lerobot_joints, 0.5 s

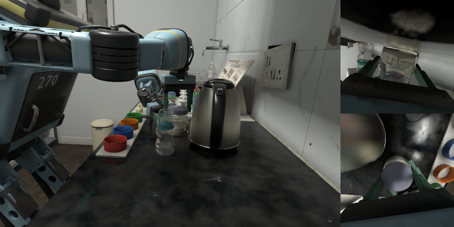R joints 111 5 -83 77 84 -94 142, 521 35 90, 0 2 -100, -94 -34 -1, 77. L joints 112 40 -124 117 -37 -36 -61, 517 39 41, 64 -72 -28, 75 66 1, 90. Torso joints 415. Base. Camera 534 -680 276, -5 96 -27, 100 6 3
{"right_j1.pos": 110.9, "right_j2.pos": 4.7, "right_j3.pos": -82.7, "right_j4.pos": 76.6, "right_j5.pos": 84.0, "right_j6.pos": -94.4, "right_j7.pos": 141.6, "right_grip.pos": 70, "left_j1.pos": 111.8, "left_j2.pos": 39.6, "left_j3.pos": -123.7, "left_j4.pos": 117.3, "left_j5.pos": -36.6, "left_j6.pos": -35.7, "left_j7.pos": -60.8, "left_grip.pos": 82, "t1.pos": 414.5, "forward.pos": 0.0, "left.pos": 0.0, "turn_left.pos": 0.0}

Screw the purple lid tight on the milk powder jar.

{"right_j1.pos": 110.9, "right_j2.pos": 4.7, "right_j3.pos": -82.7, "right_j4.pos": 76.7, "right_j5.pos": 84.0, "right_j6.pos": -94.4, "right_j7.pos": 140.2, "right_grip.pos": 81, "left_j1.pos": 111.8, "left_j2.pos": 39.5, "left_j3.pos": -123.7, "left_j4.pos": 117.3, "left_j5.pos": -36.6, "left_j6.pos": -36.0, "left_j7.pos": -60.9, "left_grip.pos": 100, "t1.pos": 414.5, "forward.pos": 0.1, "left.pos": 0.1, "turn_left.pos": 0.0}
